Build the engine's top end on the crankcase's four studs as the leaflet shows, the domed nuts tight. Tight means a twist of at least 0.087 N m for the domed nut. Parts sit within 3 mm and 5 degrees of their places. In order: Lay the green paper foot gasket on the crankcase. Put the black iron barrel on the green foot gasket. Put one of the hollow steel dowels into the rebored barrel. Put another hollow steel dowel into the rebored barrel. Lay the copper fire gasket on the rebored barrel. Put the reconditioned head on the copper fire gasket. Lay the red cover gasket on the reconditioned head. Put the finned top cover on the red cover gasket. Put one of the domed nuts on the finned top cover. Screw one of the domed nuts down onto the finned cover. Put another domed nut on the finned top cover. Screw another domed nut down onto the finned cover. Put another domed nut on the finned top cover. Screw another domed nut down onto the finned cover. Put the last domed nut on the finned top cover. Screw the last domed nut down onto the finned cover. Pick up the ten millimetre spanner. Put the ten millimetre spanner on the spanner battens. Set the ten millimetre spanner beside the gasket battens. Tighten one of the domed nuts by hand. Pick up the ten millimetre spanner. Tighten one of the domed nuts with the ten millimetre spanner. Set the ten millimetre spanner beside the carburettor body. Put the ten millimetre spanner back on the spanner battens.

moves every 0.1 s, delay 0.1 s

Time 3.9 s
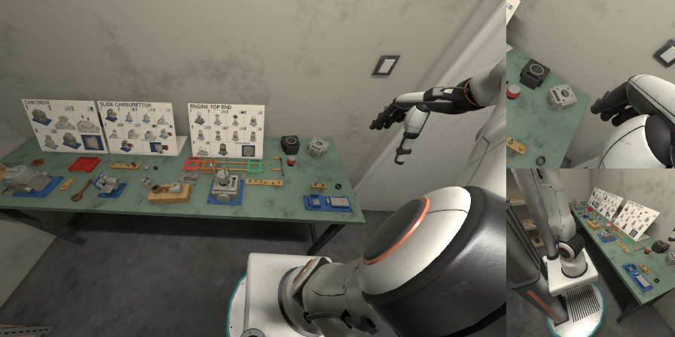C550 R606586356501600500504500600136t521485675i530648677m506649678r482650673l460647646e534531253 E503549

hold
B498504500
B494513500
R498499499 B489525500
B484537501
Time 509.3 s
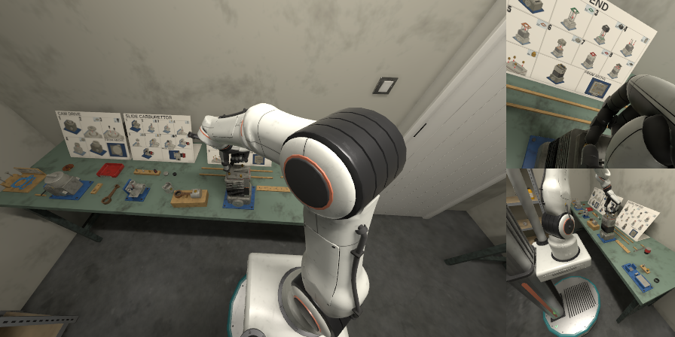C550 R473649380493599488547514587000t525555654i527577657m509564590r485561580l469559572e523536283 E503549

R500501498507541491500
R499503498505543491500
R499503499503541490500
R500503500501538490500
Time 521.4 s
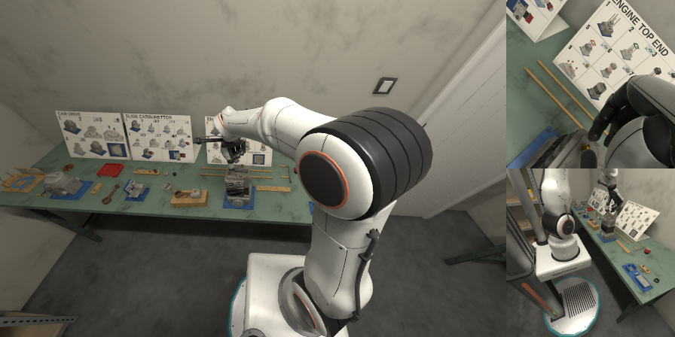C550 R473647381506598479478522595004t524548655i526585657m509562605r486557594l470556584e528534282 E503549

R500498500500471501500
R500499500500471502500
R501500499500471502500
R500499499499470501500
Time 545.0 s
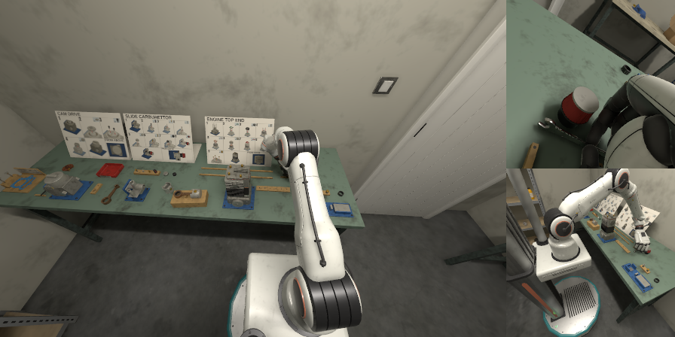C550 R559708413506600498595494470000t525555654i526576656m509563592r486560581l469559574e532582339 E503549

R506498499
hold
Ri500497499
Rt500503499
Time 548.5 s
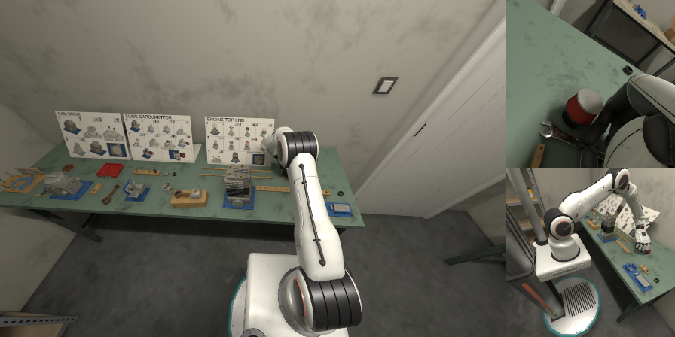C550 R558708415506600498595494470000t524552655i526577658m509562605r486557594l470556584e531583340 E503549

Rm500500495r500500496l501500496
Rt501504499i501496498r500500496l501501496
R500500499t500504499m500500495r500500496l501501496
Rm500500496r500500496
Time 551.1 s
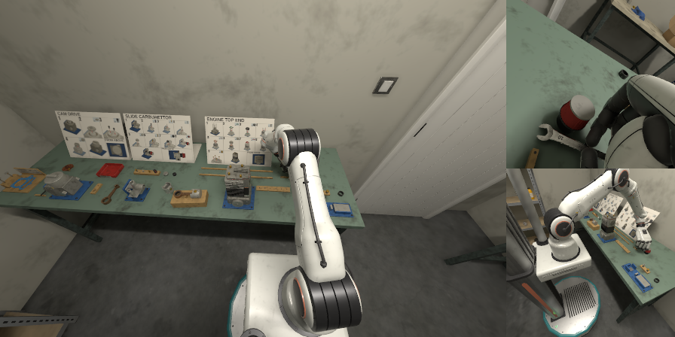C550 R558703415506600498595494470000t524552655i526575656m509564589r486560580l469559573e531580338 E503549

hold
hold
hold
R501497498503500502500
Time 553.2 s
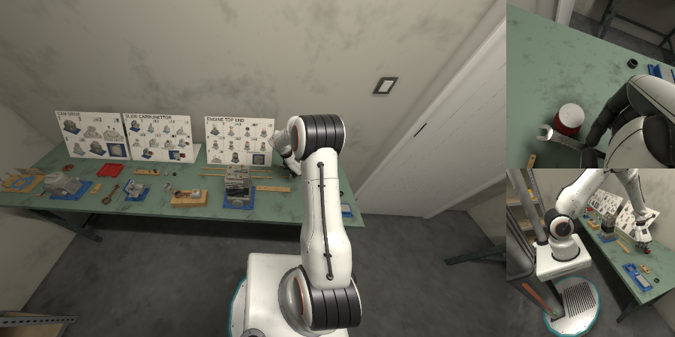C550 R556694414491597522595515472000t524551655i526575656m509564589r486561579l469560572e536561326 E503549

R485454483500491500500
R483454480500489500500
R481456477500487500500
R480457476499487500500
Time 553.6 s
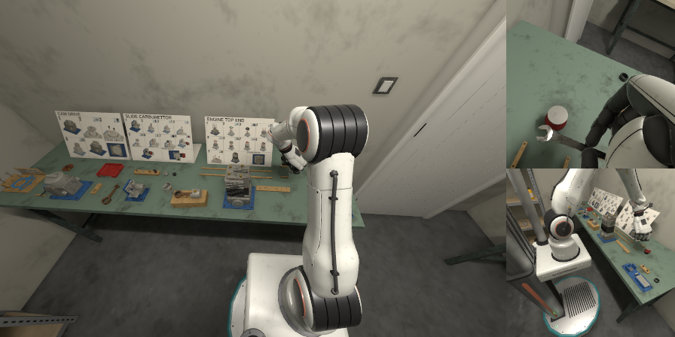C550 R550675407488597522598515485000t524551655i526575656m509564589r486561579l469560572e535547311 E503549

R478458475499486500500t502509495i501495498
R476460474499485501500
R475463472499484501500
R474465470500483501500
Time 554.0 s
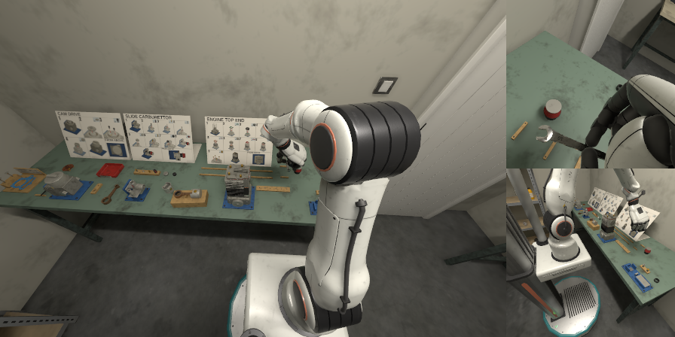C550 R540658396484597519599515506000t524551655i527575656m509564589r486561579l469560572e535537291 E503549

R472468468500482501500
R471471467499481500500
R469476465499480500500
R467482464499479501500
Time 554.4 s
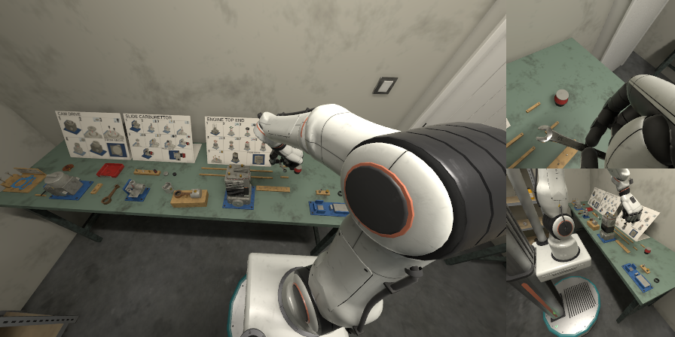C550 R528644383480597515594514532000t524551655i527575657m509564589r486561579l469560572e538531270 E503549

R466489462499478502500
R466497463499478502500
R468509466499479501500t503510494
R472519470499482501500
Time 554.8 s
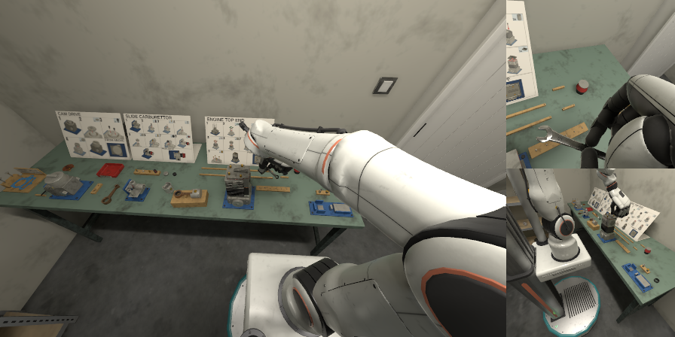C550 R513639366477597508579514560000t524551655i527575657m509564589r486561579l469560572e544531252 E503549

R481522479499488502500
R489519487499493502500
R496511495499496502500
hold
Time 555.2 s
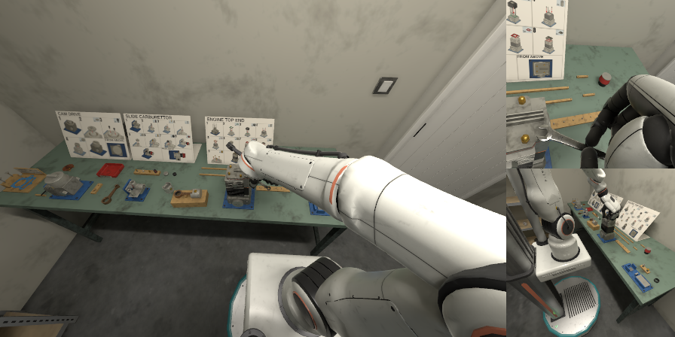C550 R505647357475597503566514574000t524551655i527576657m509564589r486561579l469560572e547531249 E503549

hold
hold
hold
hold
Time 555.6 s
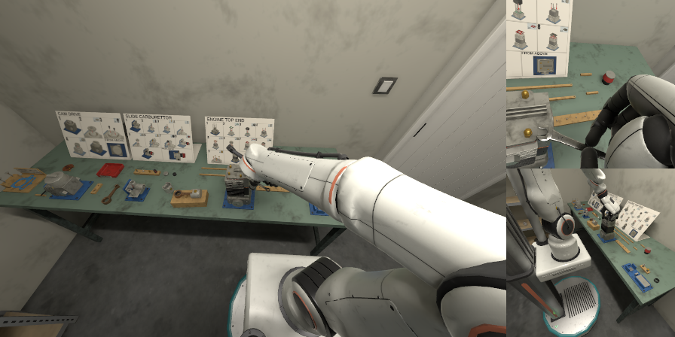C550 R504648356474597502564516575000t524552655i527576657m509564589r486561579l469560572e547531248 E503549

hold
R501500500
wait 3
R498503501
R496505502
R495505502501500499500
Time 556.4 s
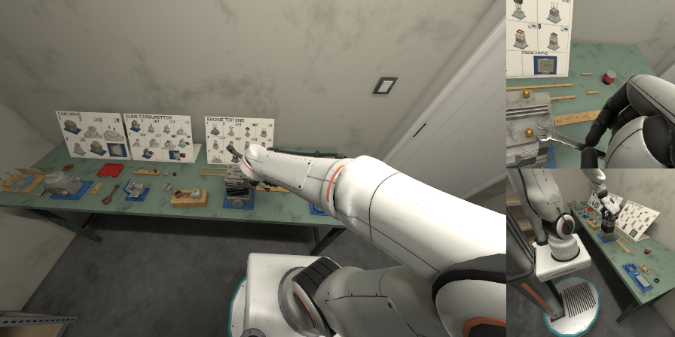C550 R503649357474597502564516575000t524552655i527576657m509564589r486561579l469560572e547531249 E503549

R495502501
R495500501500500500500
R496499502
R496500502
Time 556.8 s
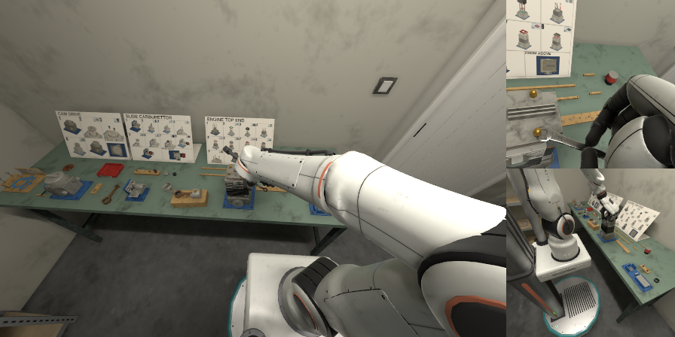C550 R501650358475597502565515575000t524552655i527576657m509564589r486561579l469560572e545531252 E503549

R496500501
hold
hold
hold
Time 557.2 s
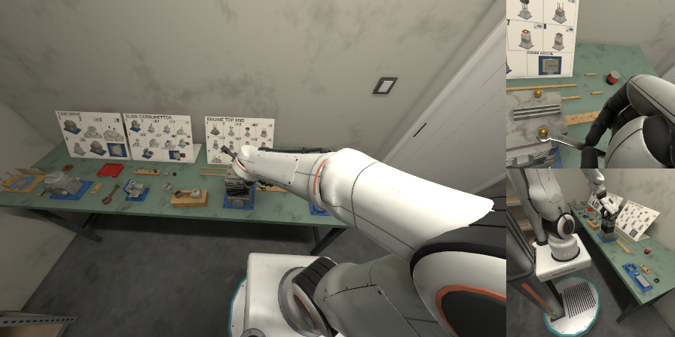C550 R500650358475597502565515575000t525552655i526576657m509564589r486561579l469560572e545531253 E503549

R500499498500503500500
R498499496500507500500
R496499494500511500500
R495499493500514500500
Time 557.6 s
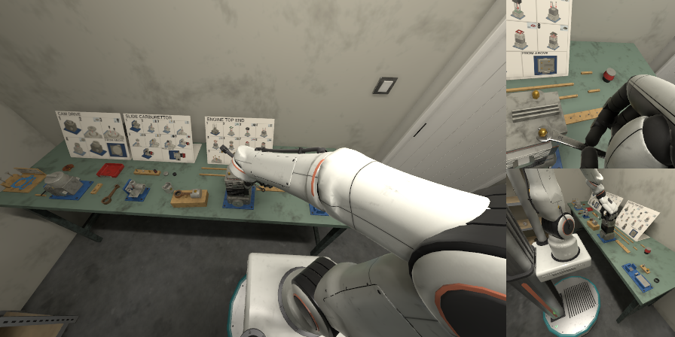C550 R499650357475597504570515570000t524552655i526576657m509564589r486561579l469560572e545530254 E503549

R494500492500515500500
R493500492500515500500
R493500493500515500500
R493500493499516500500
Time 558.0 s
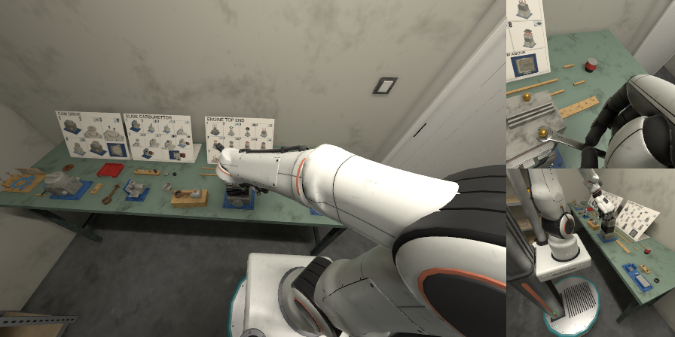C550 R496650354477597511584514553000t525552655i526576657m509564589r486561579l469560572e543530257 E503549

R492500494499516500500
R492500494499515500500
R492500495499515501500
R492500496500514501500
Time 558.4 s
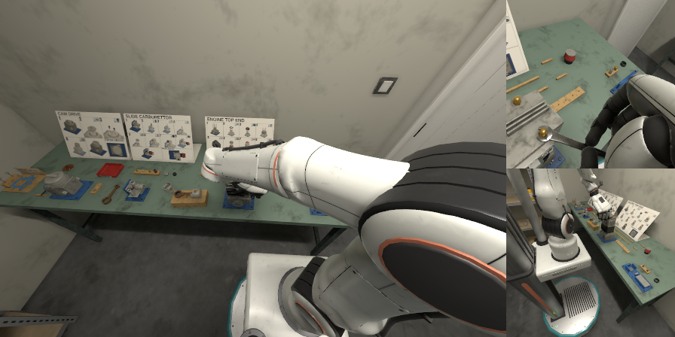C550 R493650352480597516594514531000t525552655i526576657m509564589r486561579l469560572e538530263 E503549

R494500497500511500500
R496500498499508500500
R498499499
hold
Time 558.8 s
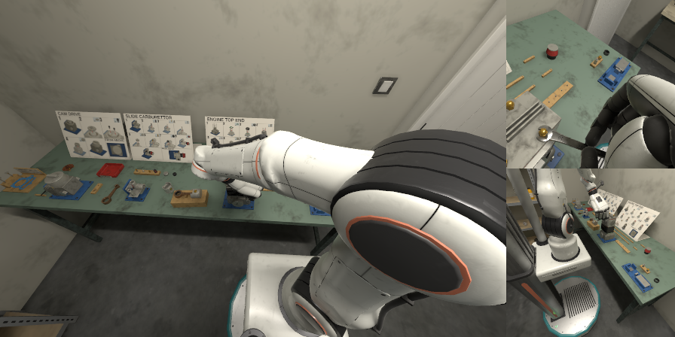C550 R490650351483597518598515516000t525552655i526576657m509564589r486561579l469560572e533531267 E503549

hold
hold
R499500499500503500500
R496500498500507500500
R493500498500511500500
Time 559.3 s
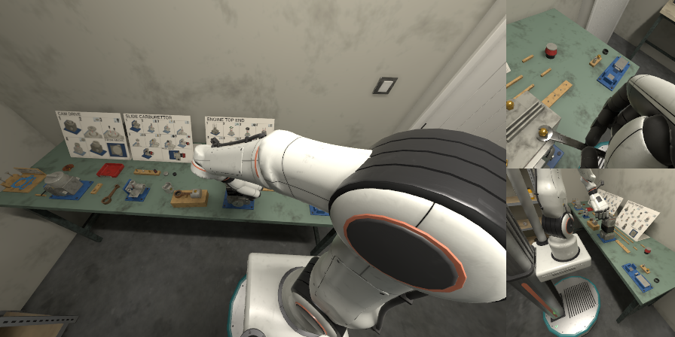C550 R490650351483597518598515514000t525552655i526576657m509564589r486561579l469560572e532531268 E503549

R492499498500514500500
R491499498500515500500
R491500499500515501500
R491500500500516501500
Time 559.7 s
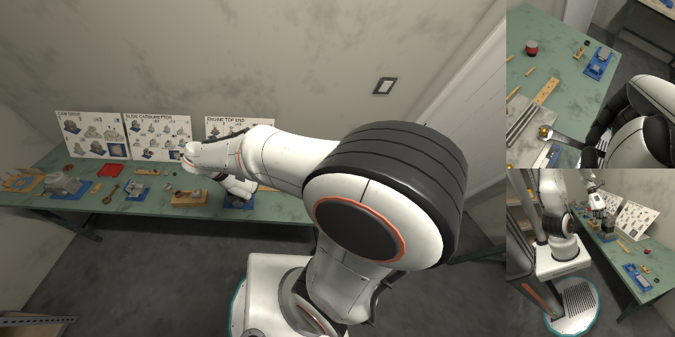C550 R486650350487597521599515495000t525552655i526576657m509564589r486561579l469560572e527532272 E503549

R491499500500516500500
R490499501500515500500
R490500501500515501500
R491500502500515501500
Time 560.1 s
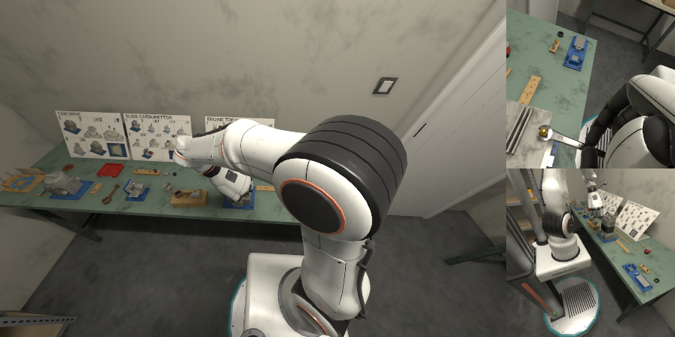C550 R482650350492597524595515471000t525552655i526576657m509564589r486561579l469560572e521535278 E503549

R492499502500514500500
R494499502500511500500
R497500501500507501500
R499500500500503501500
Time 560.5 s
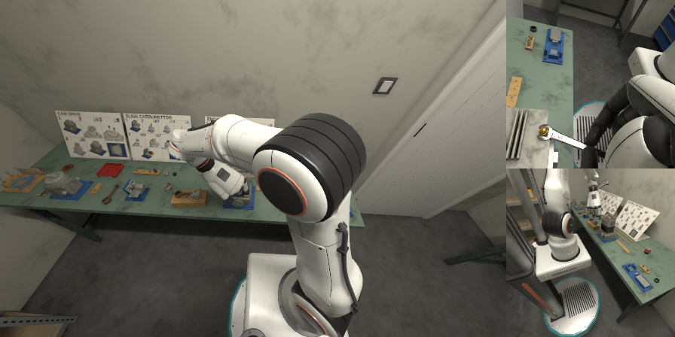C550 R479650351498597525587514452000t525552655i526576657m509564589r486561579l469560572e516538283 E503549

hold
hold
hold
hold
hold
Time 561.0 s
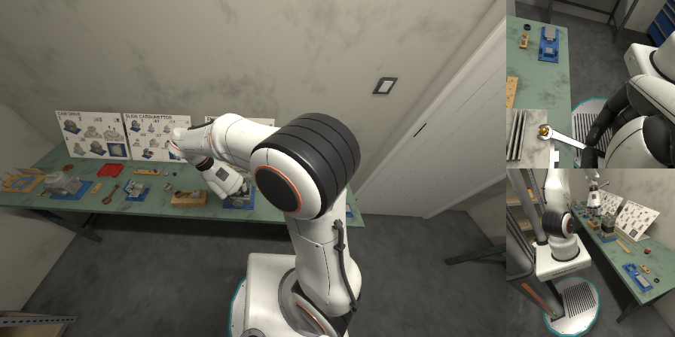C550 R478650351498597525585515450000t525552655i526576657m509564589r486561579l469560572e515538284 E503549

R501498499
hold
R501499499
hold
hold
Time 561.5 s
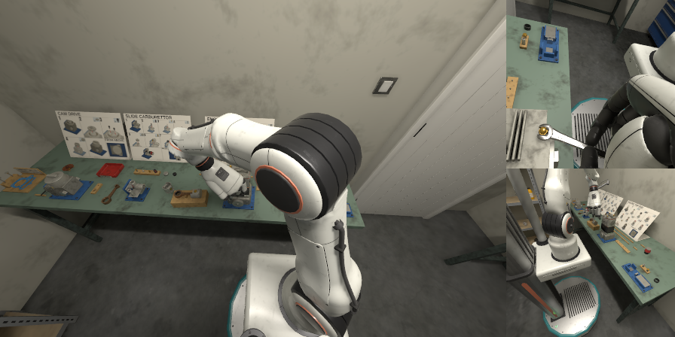C550 R478650351498597525585515450000t525553654i526576657m509564589r486561579l469560572e515538284 E503549

R499500500500504500500
R497500501500507500500
R495500502500511500500
R493500503501514500500
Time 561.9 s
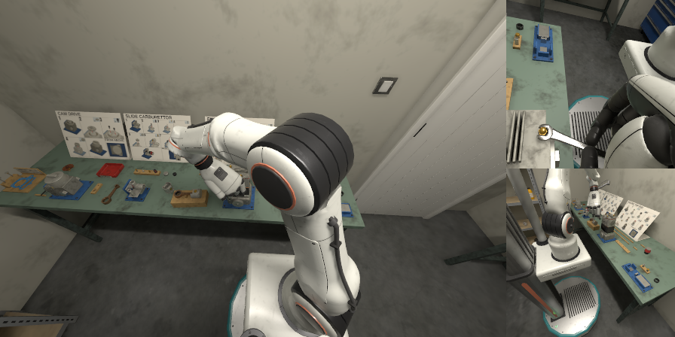C550 R477650352500597525581515444000t525553654i526576657m509564589r486561579l469560572e514539285 E503549

R493500505500515500500
R492500506500515501500
R492499507500516501500t501508496i501493497
R492499507501516501500t499499502i501495497m500499501r500499501l500499501
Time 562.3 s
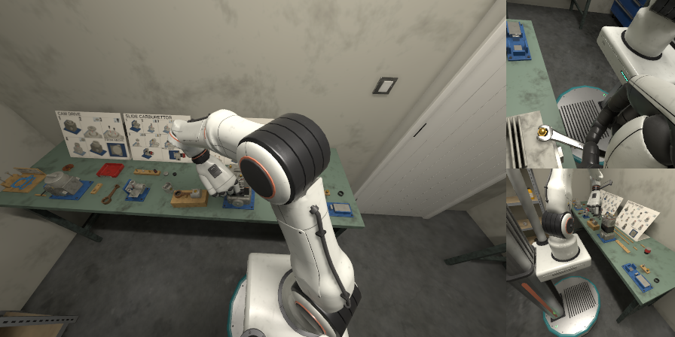C550 R474651354506597524566515426000t526559651i526577658m509564589r486561579l469560572e510542291 E503549

R492499508501516501500i501494497m500499504r500498503l501498503
R494499507500516500500m500499505r500498504l501498504
R495499508500515500500t499501500i501495497
R496500507500513501500i501495497
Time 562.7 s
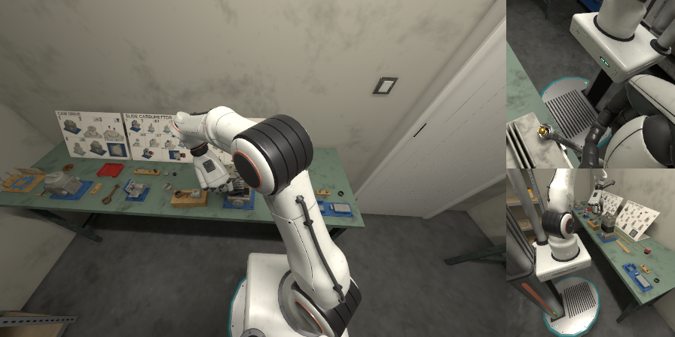C550 R471650357512597522546515412000t525557653i527574657m509563593r486559583l470558575e508546297 E503549

R498500505500510501500t500503500i501494497m500500499l500501500
R500499502501505501500t500503500r500501499l500501499
Rt500504499i501493496m500501498r500501498l500501498
Rt500505499m500501498r500501497
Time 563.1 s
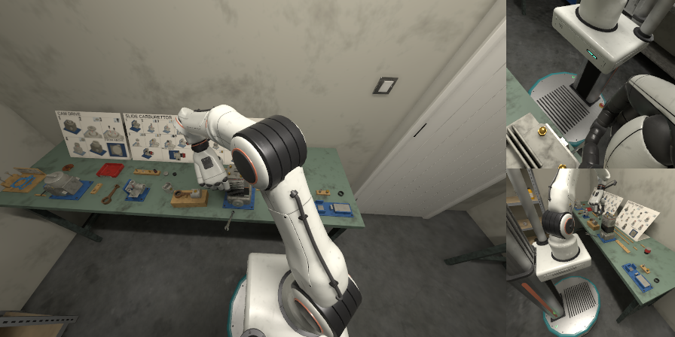C550 R470650359514597521535515407000t525557653i527574657m509563593r486560583l469559575e507549301 E503549

R501499499500500500500t500504499i501494496m500501497r499501497l500501497
Rt499499501i500499499m500501496r499501497
Rt499498501m500499500r500500501l501500500
Rm500499504r500499503l501498503
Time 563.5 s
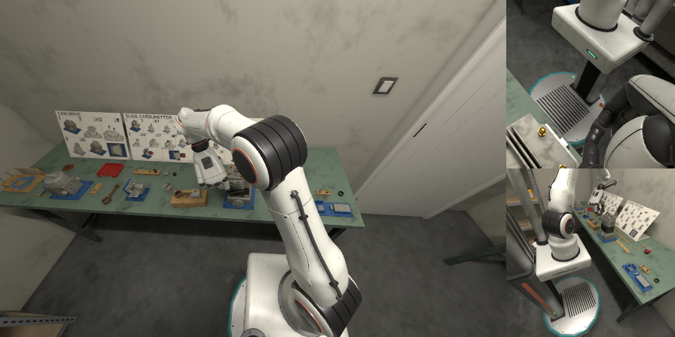C550 R470650359514597521535515407000t525557653i526574657m509564589r485561579l469560572e507549301 E503549

Rm500498506r501498504l501498504
Rr500499503l500499503
Rm500500503r500499503l500500502
Rl500500502
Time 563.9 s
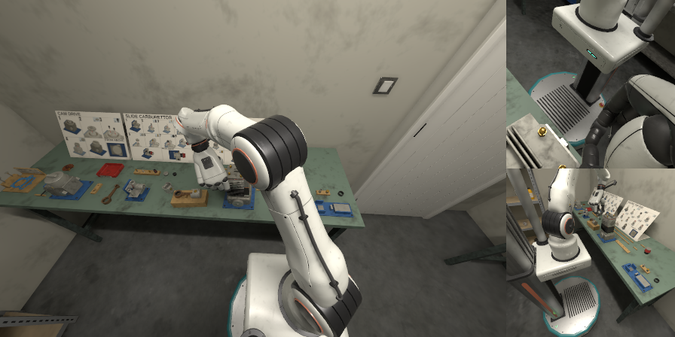C550 R470650359514597521535515407000t525556654i526574657m509562594r486559584l469558576e507549301 E503549

hold
Rm500500501
Rl501500500
Rt500501500
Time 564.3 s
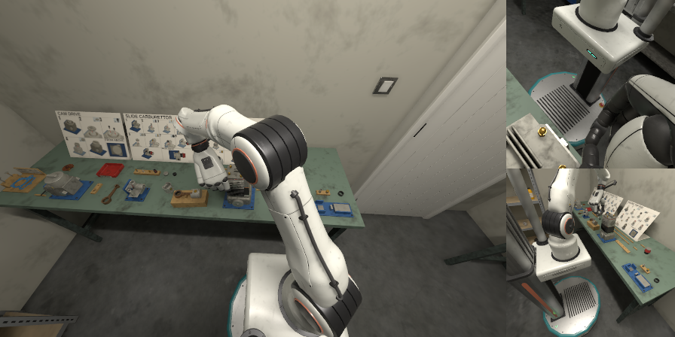C550 R470650359514597521535515407000t525556654i526574657m509562596r486559586l469557578e507549301 E503549

hold
R500496497i500499499m499500501
R496490491t500496500i500505499m499500503r500500503l500499502
R492483483500496500500t500491502i499512500m500498505l500500504
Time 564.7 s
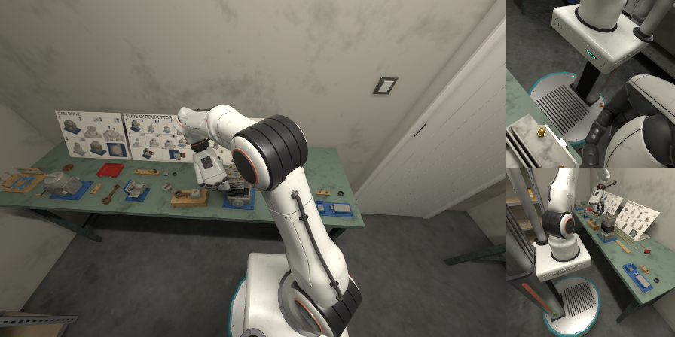C550 R469649358514597521535515407000t525556654i526575657m509562596r486559586l469557578e507548300 E503549

R487480472500486500500t500489503i499514500m500498506
R484480463500476500500t500492501m500499505r500500503l500500502
R482483457500469500500i499505500r500500503l500500502
R482486456500465500500m500501502
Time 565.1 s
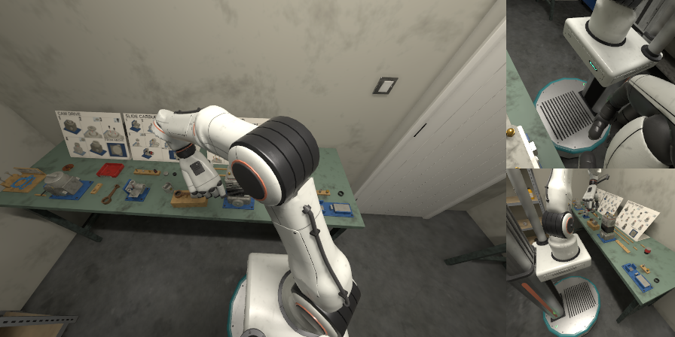C550 R463642346508597524557516419008t525545656i525589657m509560603r486558590l469557582e508543291 E503549

R482487455500463499500m500501502r500500503l501499502
R482486456499464499500m500501502r500499502
R481486457499464499500
R482487459499465499500r500499501l501499501
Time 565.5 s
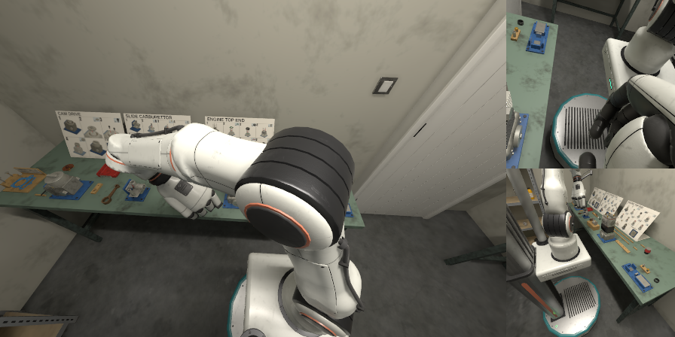C550 R454636327494597525591516462010t525544655i525590657m509561605r486558593l470556584e512537276 E503549

R483488460499466500500
R485489465499470500500
R489491474500477500500
R493495483500485500500
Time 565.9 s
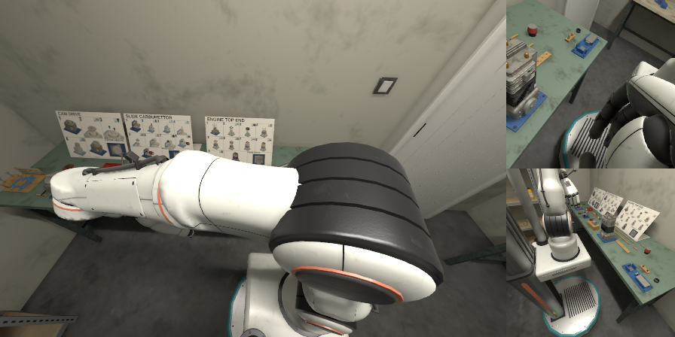C550 R446631310484597520598515509010t525544655i525590657m509561605r486557594l470555585e519533266 E503549

R497497493
R500499498499499500500
hold
hold
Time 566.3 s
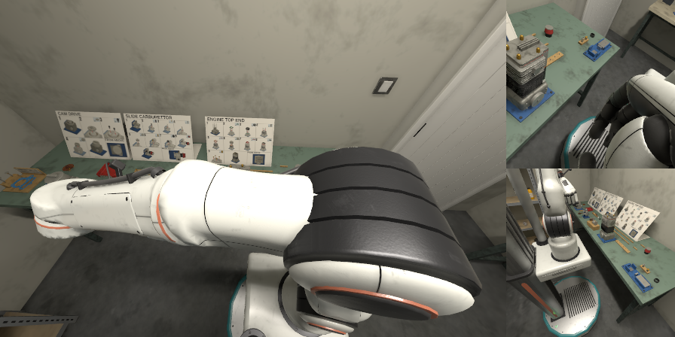C550 R444630307482597518597515518010t525545655i525590657m509561605r486557594l470555585e521533264 E503549

hold
hold
R501500501
R501500502
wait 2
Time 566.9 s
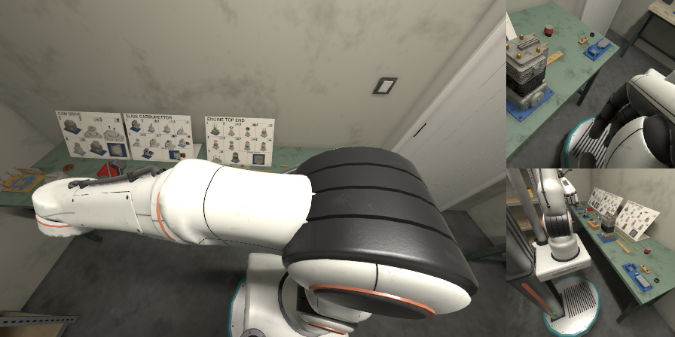C550 R444630307482597518597515518010t525545655i525590657m509561605r486557594l470555585e521533264 E503549

hold
E503500
E516502
E538504
E566507
E593509
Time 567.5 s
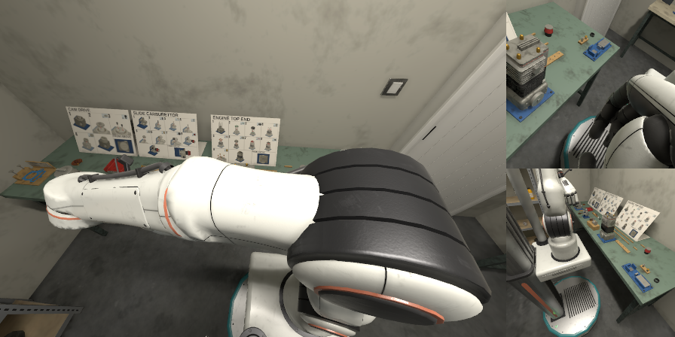C551 R449630311483597519598515512010t525545655i525590657m509561605r486557594l470555585e522533263 E506550

E617512
E639514
E656516
R501499499 E668517
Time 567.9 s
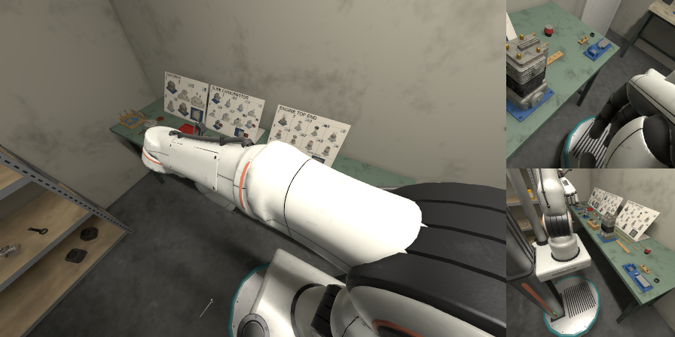C553 R490629326493597525593515467010t525545655i525590657m509561605r486557594l470555585e534532251 E533552

E673518
E673518
E667518
E657516
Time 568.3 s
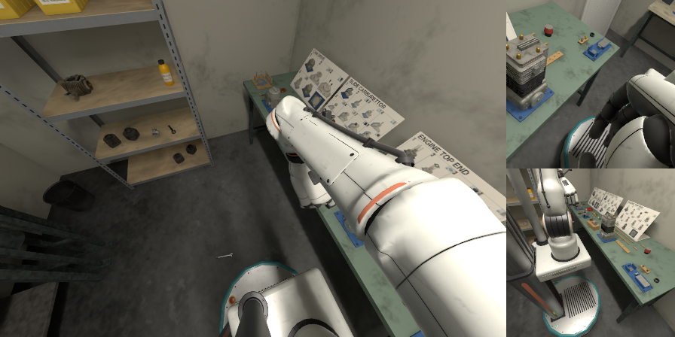C558 R556628310512597523547515413010t525545655i525590657m509561605r486557594l470555585e538530224 E575557

E641515
E619512
E594510
E566507
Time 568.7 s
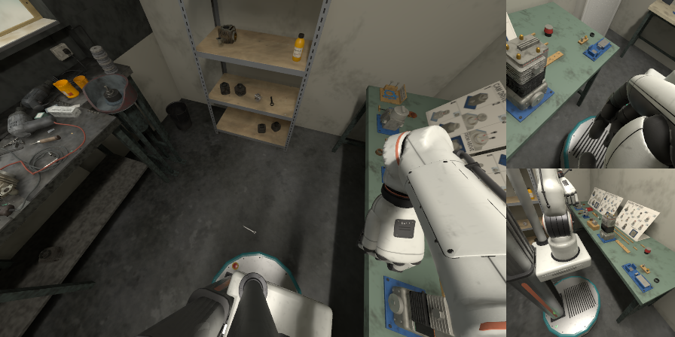C561 R590627263523597511486515402010t525545655i525590657m509561605r486557594l470555585e525529204 E612561

E538504
hold
hold
hold
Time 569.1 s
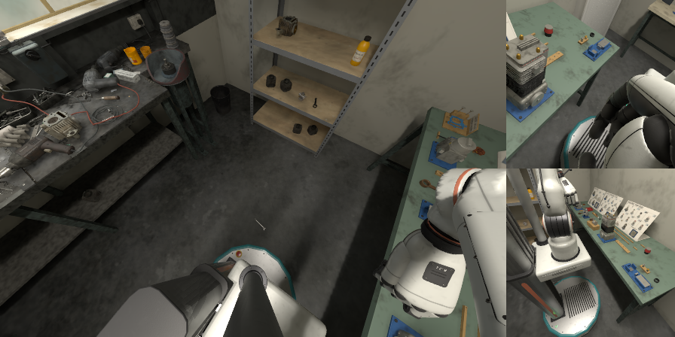C563 R595626242525597506464515408010t525545655i525590657m509561605r486557594l470555585e518529200 E625562

hold
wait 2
E498500
E487499
E467496
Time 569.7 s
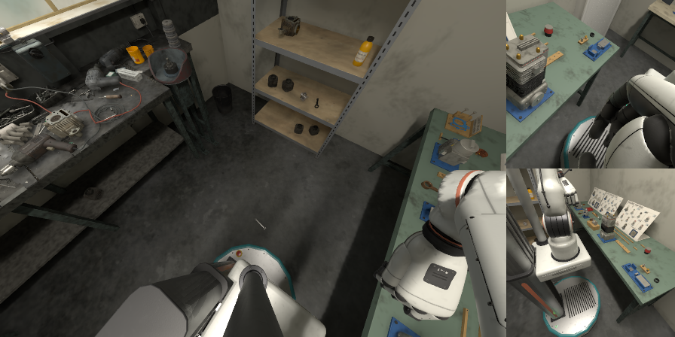C563 R595626242525597506464515408010t525545655i525590657m509561605r486557594l470555585e518529200 E625562

E440494
E412491
E387488
E365486
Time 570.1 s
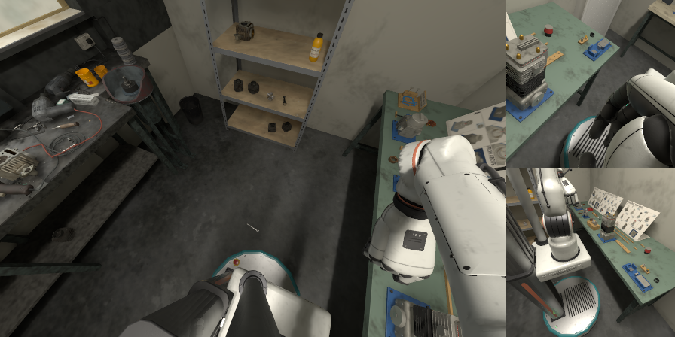C561 R589627266523597512490515402010t525545655i525590657m509561605r486557594l470555585e526529205 E609560

E348484
E335483
E327482
E327482
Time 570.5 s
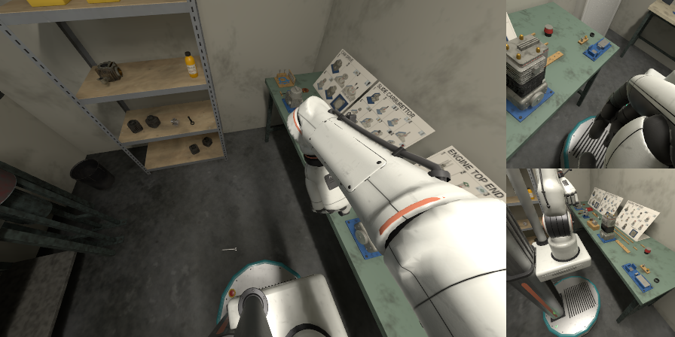C557 R551628313510597523552515416010t525545655i525590657m509561605r486557594l470555585e538531226 E571556

E331483
E342484
E356485
E376487
